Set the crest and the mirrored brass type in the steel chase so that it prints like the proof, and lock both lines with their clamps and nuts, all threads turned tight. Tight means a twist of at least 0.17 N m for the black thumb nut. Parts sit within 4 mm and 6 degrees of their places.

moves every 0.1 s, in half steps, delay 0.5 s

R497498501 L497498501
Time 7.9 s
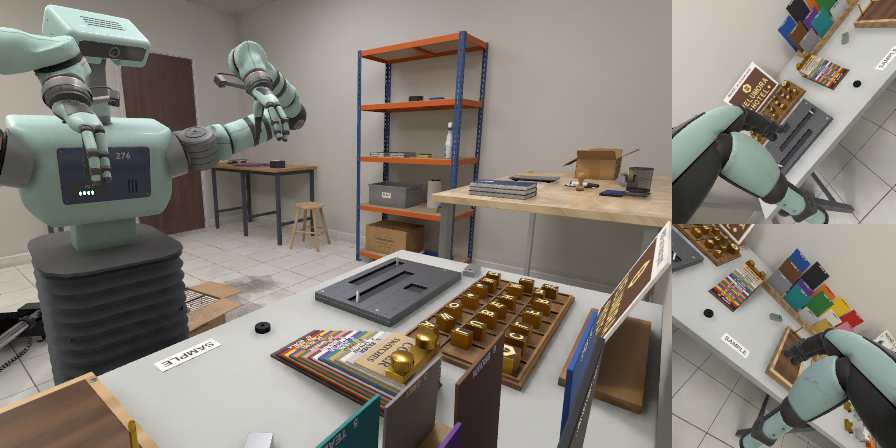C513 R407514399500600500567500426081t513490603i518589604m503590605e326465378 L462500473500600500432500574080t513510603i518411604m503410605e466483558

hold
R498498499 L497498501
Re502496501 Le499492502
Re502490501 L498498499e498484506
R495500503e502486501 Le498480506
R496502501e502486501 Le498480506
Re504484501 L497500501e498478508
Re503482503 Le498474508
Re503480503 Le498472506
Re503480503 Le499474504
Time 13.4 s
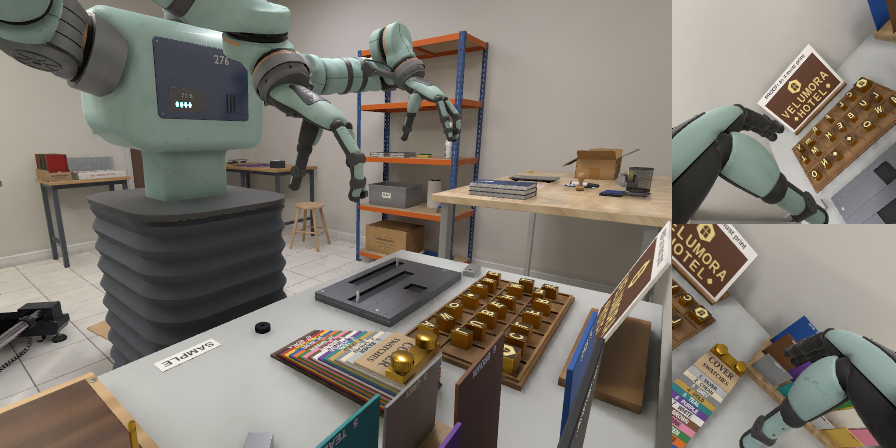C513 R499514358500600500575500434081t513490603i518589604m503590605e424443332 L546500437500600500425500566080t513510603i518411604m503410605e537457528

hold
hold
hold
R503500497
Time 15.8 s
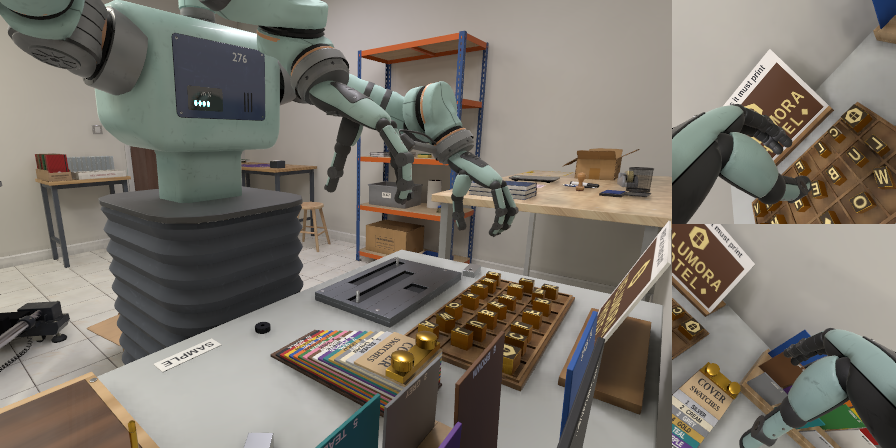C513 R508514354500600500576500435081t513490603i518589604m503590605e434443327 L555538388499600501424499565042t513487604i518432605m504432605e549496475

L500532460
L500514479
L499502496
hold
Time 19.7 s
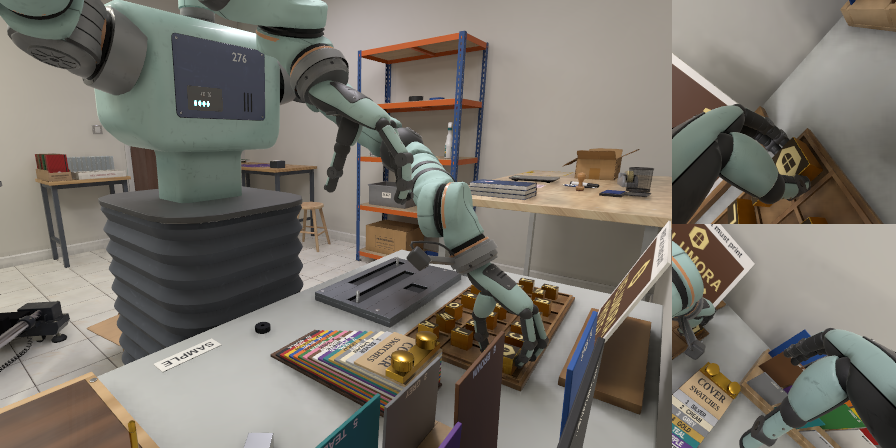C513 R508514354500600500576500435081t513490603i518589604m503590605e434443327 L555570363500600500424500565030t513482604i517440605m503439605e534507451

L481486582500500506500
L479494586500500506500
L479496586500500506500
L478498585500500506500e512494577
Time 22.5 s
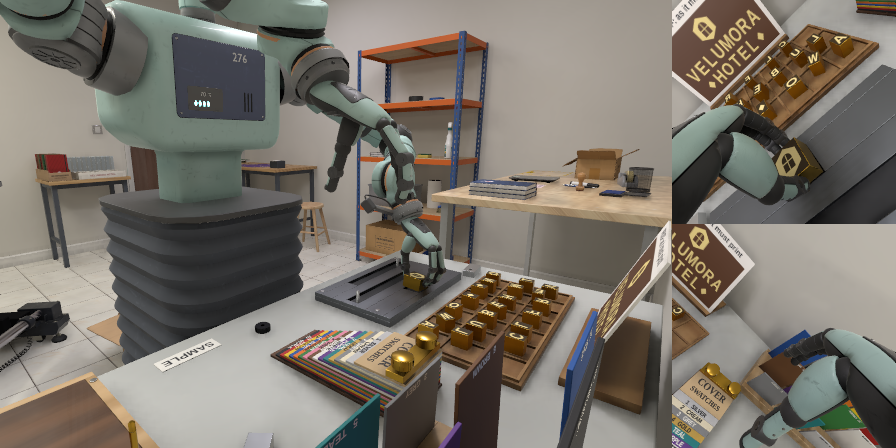C513 R509514354500600500576500435081t513490603i518589604m503590605e434443327 L540567425486599497425491566030t512482604i517440605m503439605e540503513

L494504500502500482500
L494502500502500486500
L494500500
hold
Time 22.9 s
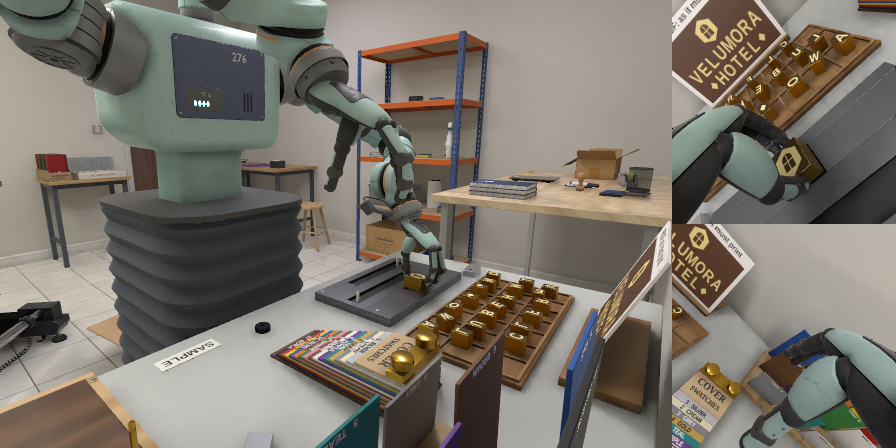C513 R508514354500600500576500435081t513490603i518589604m503590605e434443327 L540567425490599497425494566030t512483604i517440605m503439605e540504513

hold
hold
hold
hold
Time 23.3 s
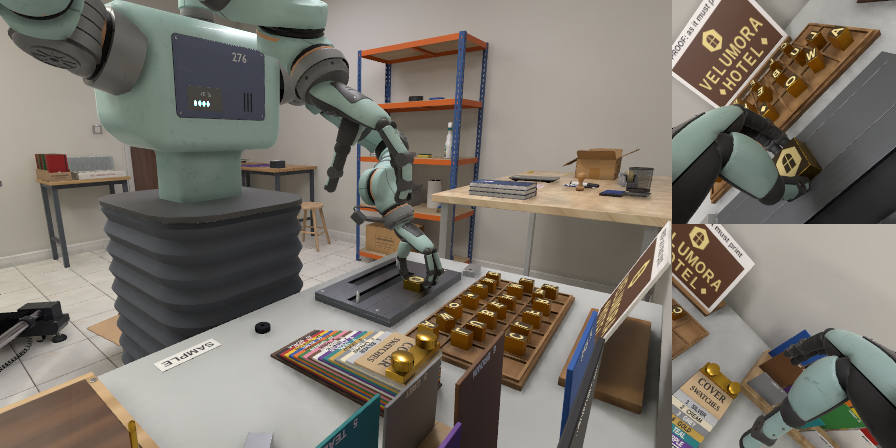C513 R508514354500600500576500435081t513490603i518589604m503590605e434443327 L539569424500600499424501565030t512483604i517440605m503440605e538507512

L496496501
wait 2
Lt501483496i500511497m500505498
Lt500494499i500504499m500502499
Lt500501500i500499500m500499500
Lt500502500i500499500m500499500
Lt500502500i500499500m500499500
Lt500502500i500499500m500498500
Lt500505500i500495500m500495500
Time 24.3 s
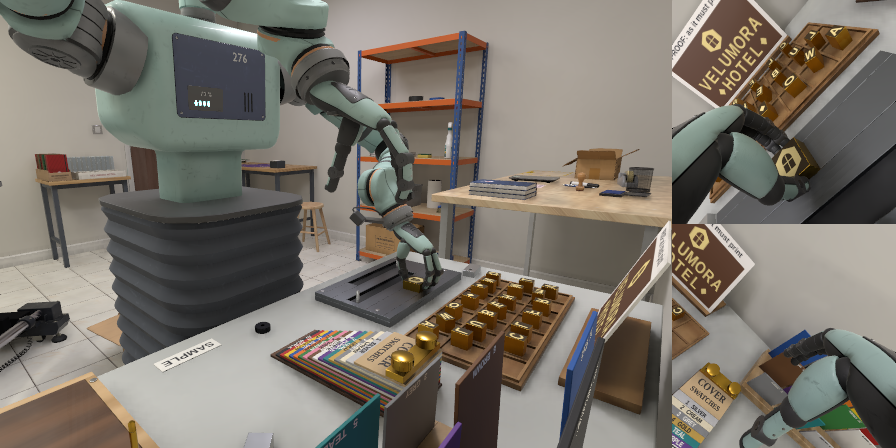C513 R509514354500600500576500435081t513490603i518589604m503590605e434443327 L539569424500600499424501565031t512483604i517440605m503439605e537508512

Lt500505500i500493500m500494500
Li500495500m500496500
Lt501502500
L498496499
L498482499
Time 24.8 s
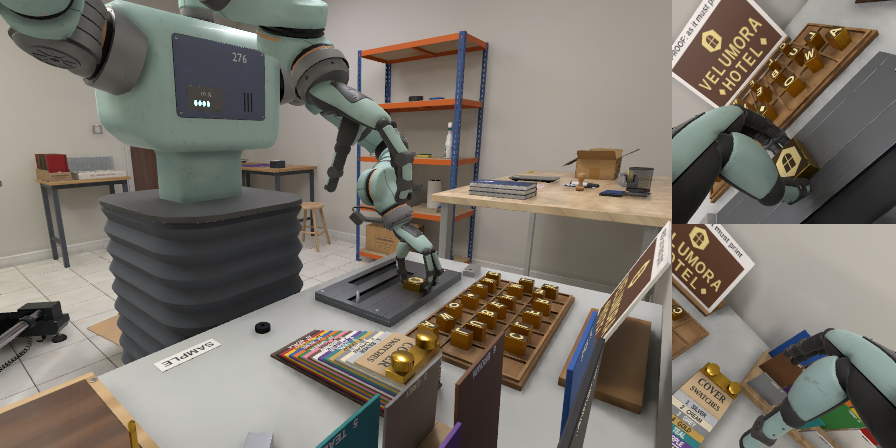C513 R508514354500600500576500435081t513490603i518589604m503590605e434443327 L539569424500600499424501566036t512485604i517437605m503437605e537508512

L497466501
L497456501
L497452501
L498458499
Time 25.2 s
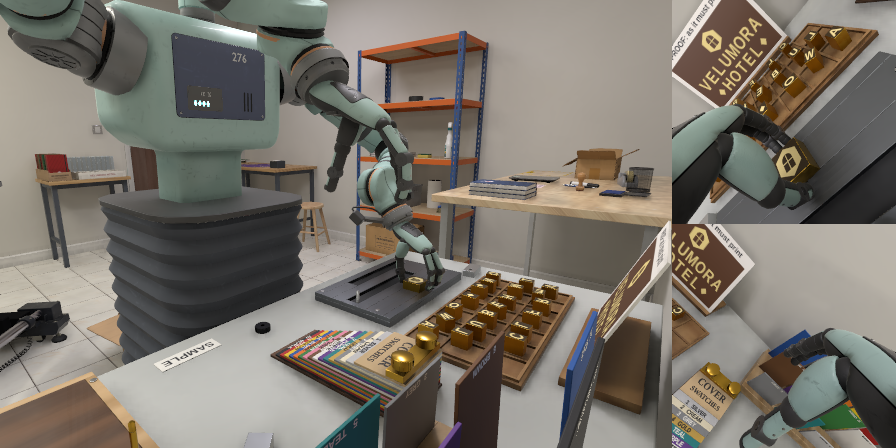C513 R508514354500600500576500435081t513490603i518589604m503590605e434443327 L539569425500600499424501566046t512490604i517431605m503431605e537508512

L498468499
L498482499
hold
hold
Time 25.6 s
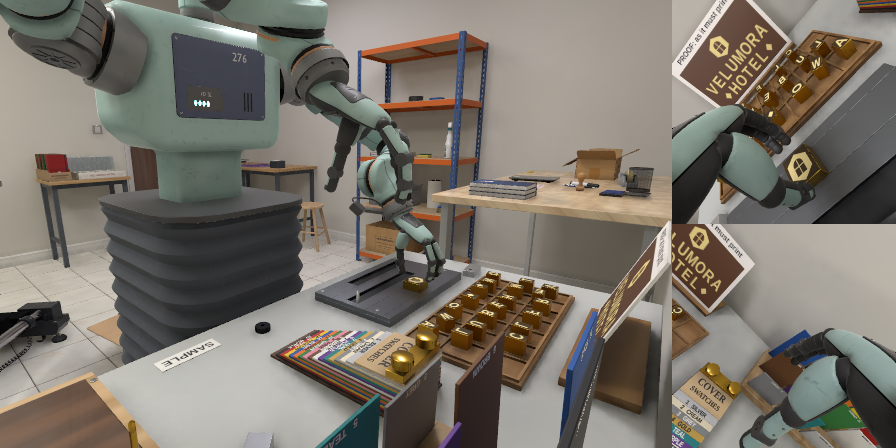C513 R508514354500600500576500435081t513490603i518589604m503590605e434443327 L539562424500600499424501566046t513490604i517431605m503431605e539505512

hold
Lt500502501i500497501m501504498
L497496501t500508501i498490501m501516491
Lt500515500i497484499m501527476
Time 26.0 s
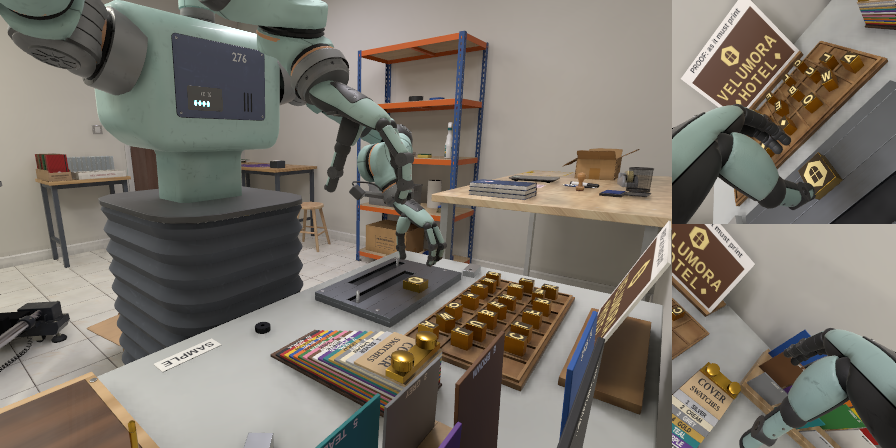C513 R508514354500600500576500435081t513490603i518589604m503590605e434443327 L539557424500600499424501566046t513490604i517431605m503431605e540503512

Lt500517499i496484498m501527465
Lt500513498m501515469
Lm501506481
Lt500503499
Lm500501496
Lm500500498
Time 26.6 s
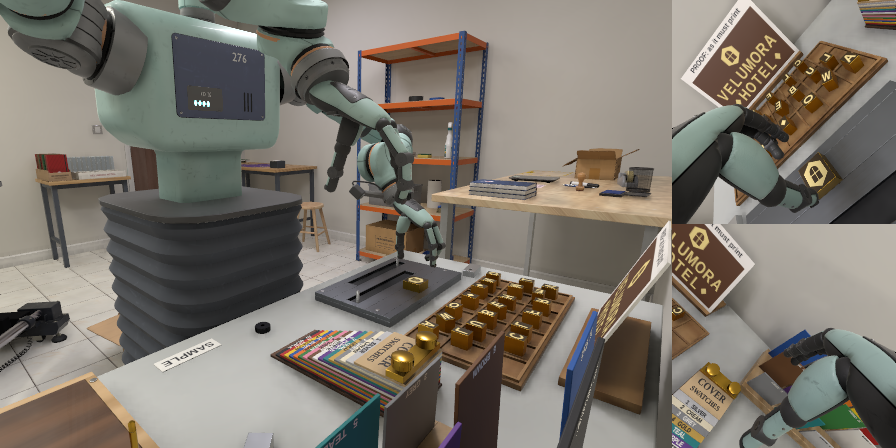C513 R508514354500600500576500435081t513490603i518589604m503590605e434443327 L539556424500600499424501566051t513500605i515419606m504453590e540503512

Lt500498501i499502501
L497498484t500489501i499511501e506504481
L494498458t500484501i500516501
R498498499 L492498432500502500500i500514500
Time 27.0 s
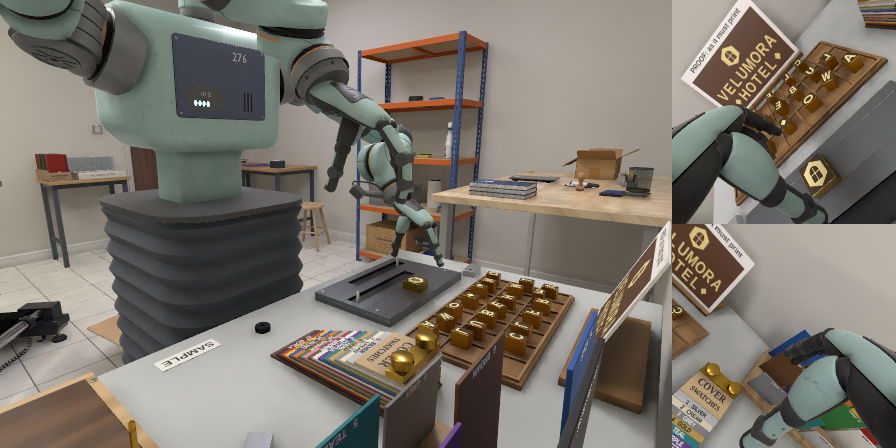C513 R508514354500600500576500435081t513490603i518589604m503590605e434443327 L539556424500600499424501566060t513510603i513411604m505463565e540503513

L489500415t500489500i500511500
L488500404501502498500t500488500i500512500
L487500402500504500500t500497500i500502500e496520400
L488498404500504500500t501491499i501507499m500500499e494510404
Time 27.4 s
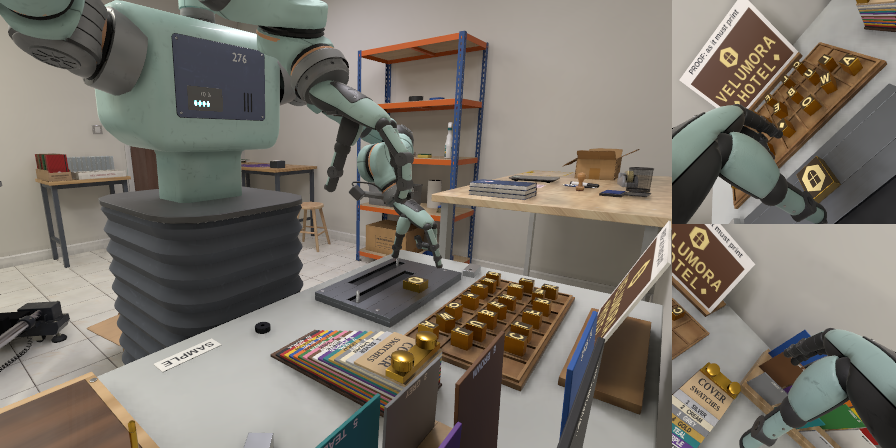C513 R508514354500600500576500435081t513490603i518589604m503590605e434444327 L539557420500600499424501565046t513501605i513422605m505463563e541505508

L488498410t500499500i500503500m500500499e491506409
L490498426500502500500t500497500i500505500m501500500
L493496443t500497500m500500501
L494496465t500497500i500502500
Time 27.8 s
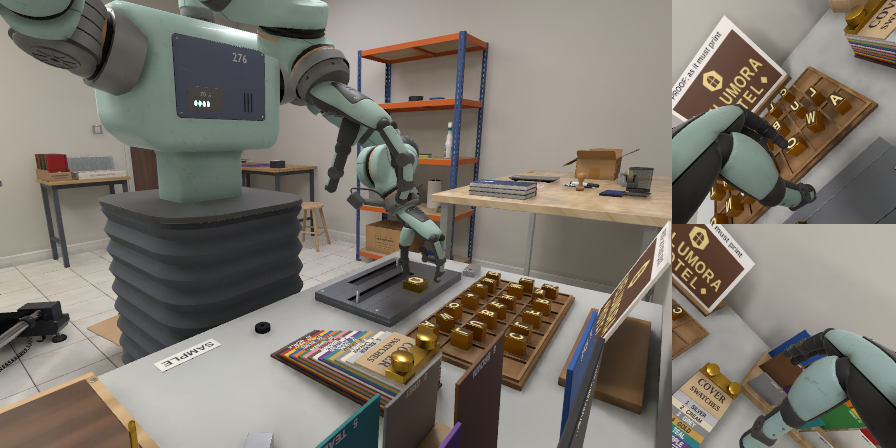C513 R509514354500600500576500435081t513490603i518589604m503590605e434443327 L537558400500600500426500567027t513489605i513435605m505463563e540511488

Lt500488498i501511498m500500498
L498496499t500498500i500501500m500500499
Lt500494499i500505499
Lt500503501i499495501m500500501
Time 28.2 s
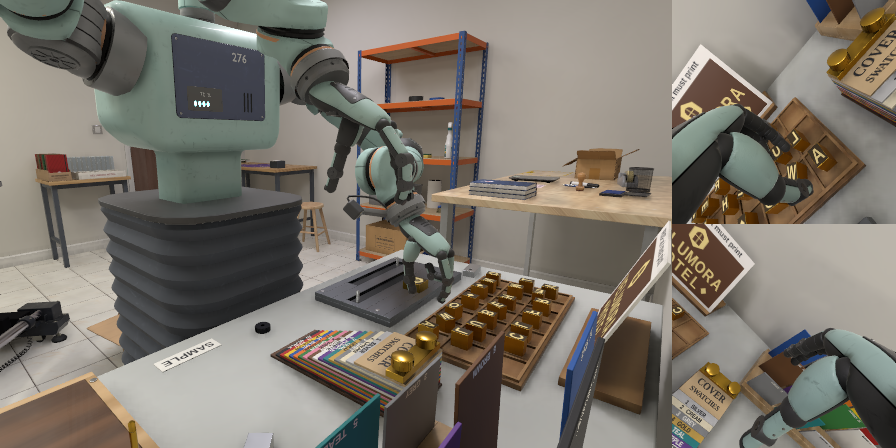C513 R508514354500600500576500435081t513490603i518589604m503590605e434443327 L535558383500600501427499568022t513486604i513438605m506464562e538512471

L499498502
hold
L501498503
L501498503t500501500
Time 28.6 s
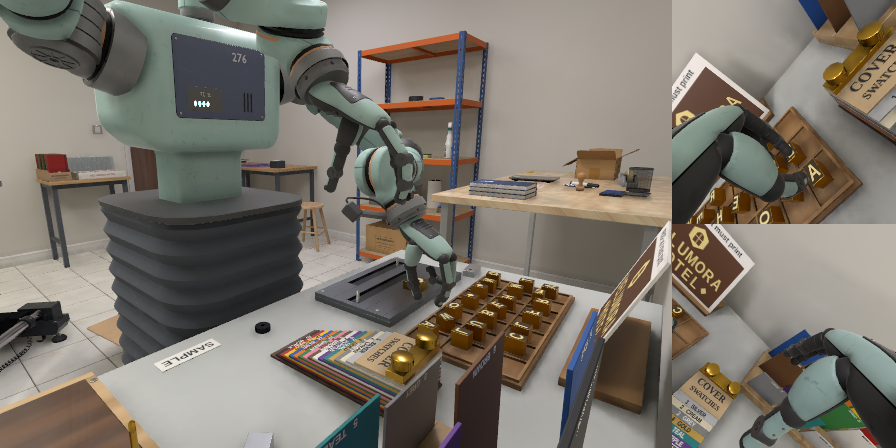C513 R508514354500600500576500435081t513490603i518589604m503590605e434443327 L534558381500600500427500568013t513479604i513443605m505464561e538512469

hold
hold
L497500501
L497510501
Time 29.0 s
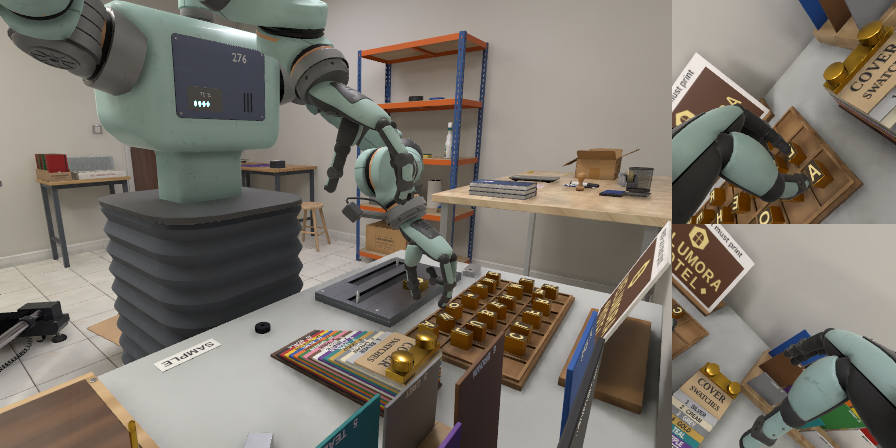C513 R508514354500600500576500435081t513490603i518589604m503590605e434444327 L535558381500600500427500568017t513481604i513440605m505464562e538512469

L497524501
L497534501
L497538501
L500532500
L500522500
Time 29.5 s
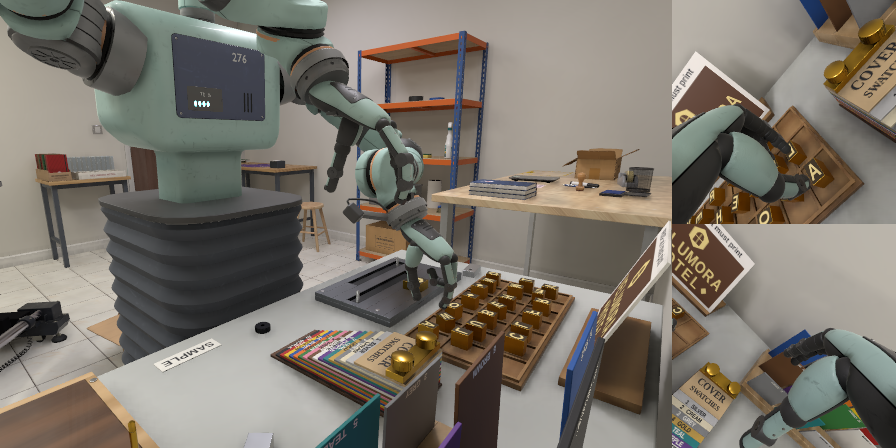C513 R508514354500600500576500435081t513490603i518589604m503590605e434443327 L535559381500600500427500568017t513482604i513440605m505464562e538512469

L497512501
hold
hold
hold
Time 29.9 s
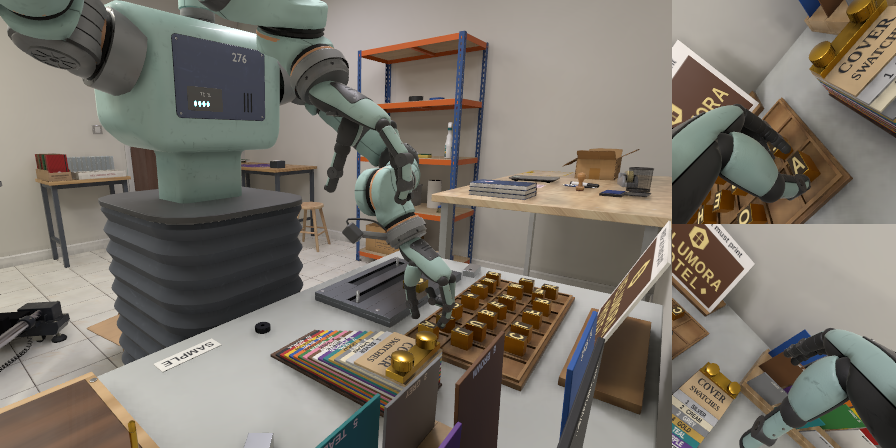C513 R508514354500600500576500435081t513490603i518589604m503590605e434444327 L535568381500600500427500568017t513482604i513440605m505464562e535515469

hold
hold
L497496501
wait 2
L499496502t500497500i500502500
Lt500495500i500505500
hold
Lt500498500i500502500
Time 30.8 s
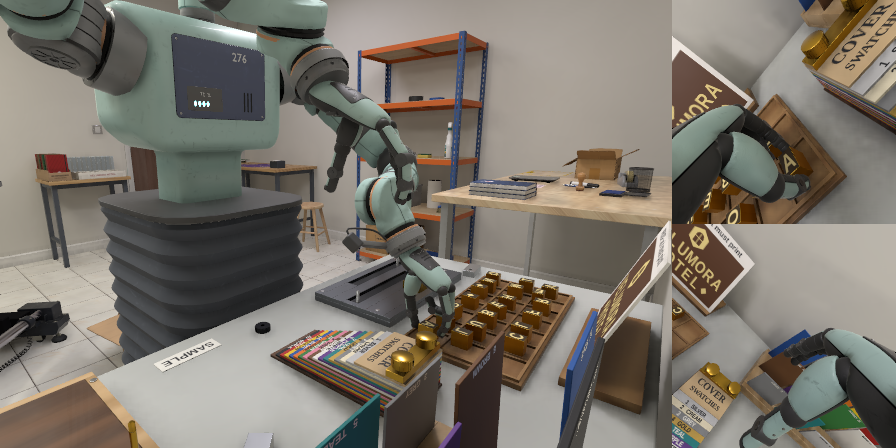C513 R508514354500600500576500435081t513490603i518589604m503590605e434444327 L535569381500600500427500568017t513482604i513440605m505464562e535516469

Lt500494499i501506499m500500499
Lt501489497i502511497m500500497
L497492501t501487496i502512496
L497470501t501486496i502513496m500500497
L500448506m500500497e516480503
L502446534502500501500e523480526
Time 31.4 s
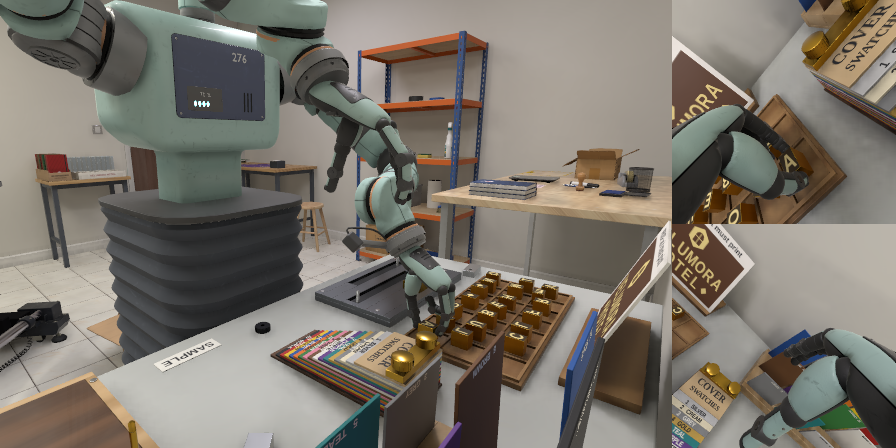C513 R508514354500600500576500435081t513490603i518589604m503590605e434444327 L535569381500600500427500568013t513478605i513442605m505464562e535516469

L503452564501500503500m500500497e525484554
L504470587503498503500e521488574
L505486598505498504500e515486584
L506496602505498506500m500500498e511482592
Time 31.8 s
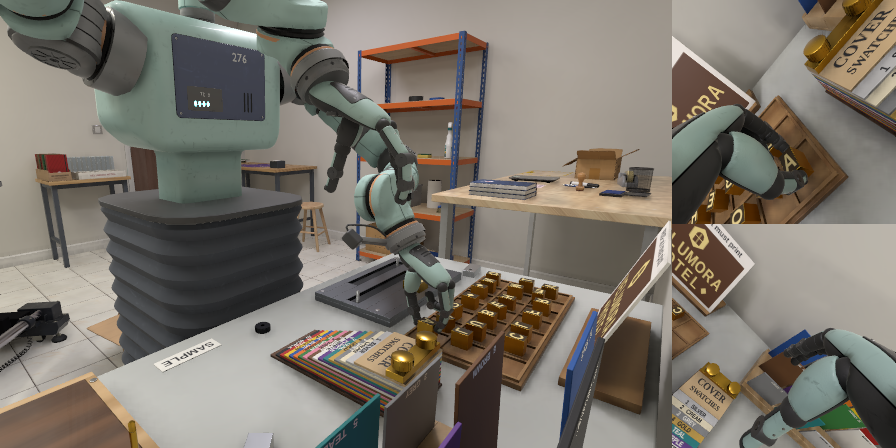C513 R508514354500600500576500435081t513490603i518589604m503590605e434443327 L535565381500600500427500568010t513477604i513444605m506463559e536514470

L506498602503498505500e508476595
L506500600503498503500
L504502600505498504500t502487497m500499499
L504504602505498506500
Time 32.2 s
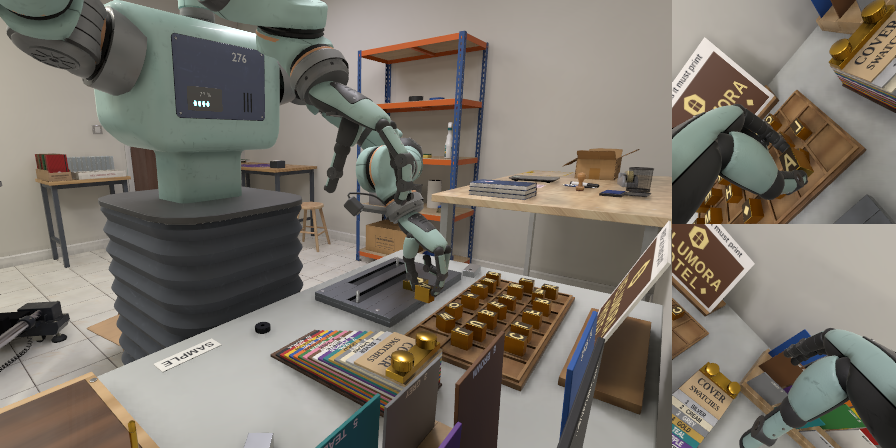C513 R508514354500600500576500435081t513490603i518589604m503590605e434443327 L536557396499600501426498568010t513477604i514444605m506463556e541511486

L504506600505498506500
L504510594505498504500
L504514581503498503500
L502524553
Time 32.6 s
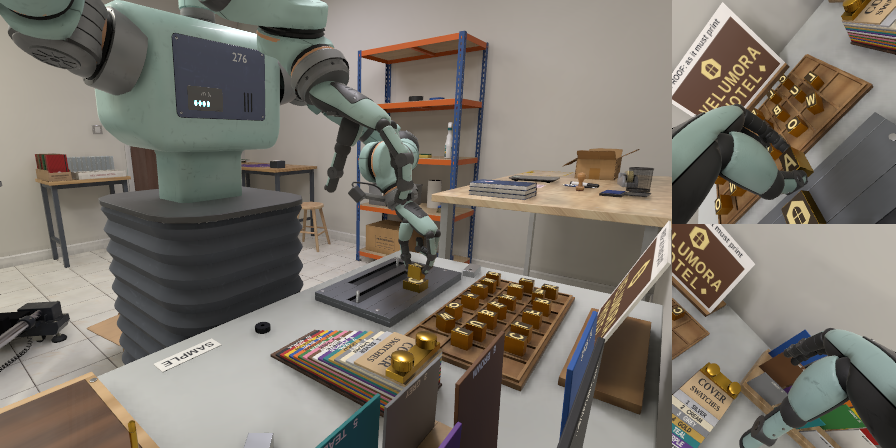C513 R508514354500600500576500435081t513490603i518589604m503590605e434444327 L537557415496600503426495567010t513477604i514444605m506463554e542507502

L501532523
L498520506502500501500
L497504501
hold
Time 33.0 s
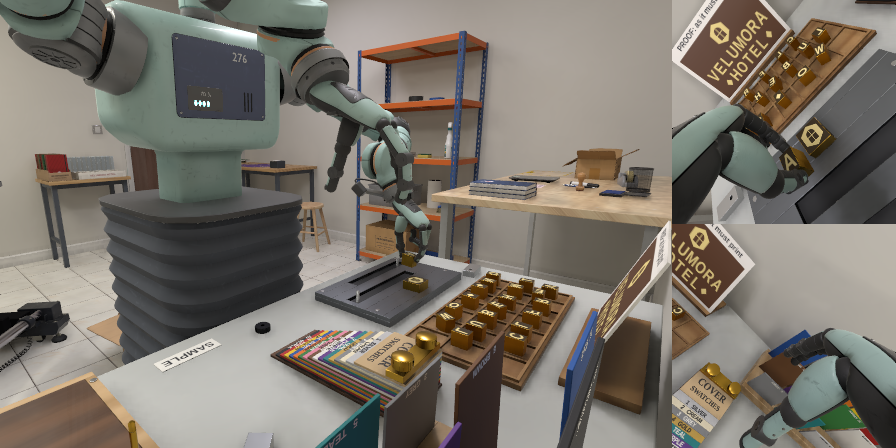C513 R508514354500600500576500435081t513490603i518589604m503590605e434444327 L538559437492600506425490566011t513477604i514444605m506462553e539497521

hold
hold
hold
L497496497
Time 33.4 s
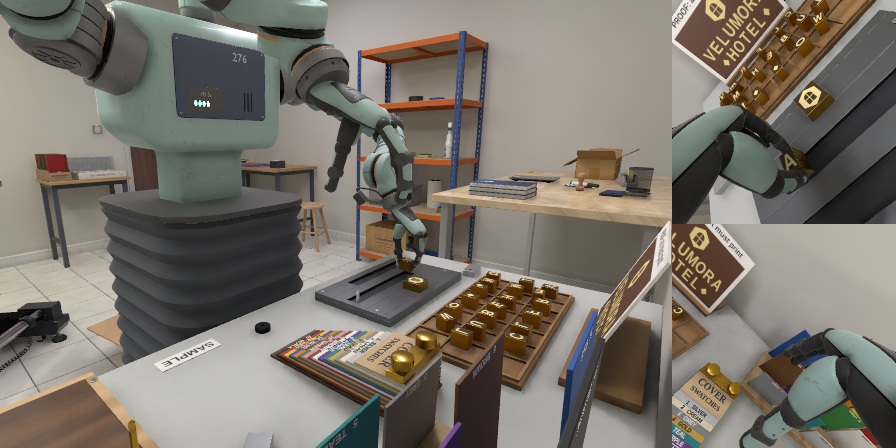C513 R509514354500600500576500435081t513490603i518589604m503590605e434444327 L538565444491599507425489565011t513477604i514444605m506462553e537495527

hold
hold
hold
L499500502503498499500
L499506502503496497500e503506490
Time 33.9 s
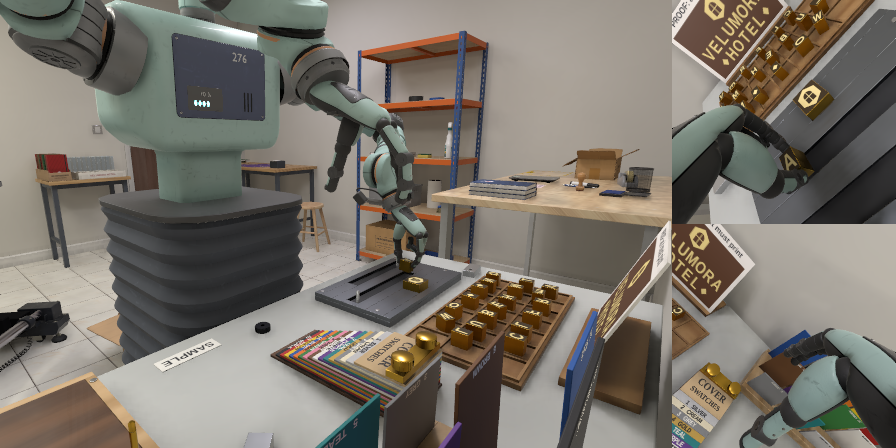C513 R509514354500600500576500435081t513490603i518589604m503590605e434444327 L538565444491599507425489565011t513477604i514444605m506462553e536495527

L499506502503498497500
L499504502
L500502500499500497500
L500500500495500494500
L497500501492500491500
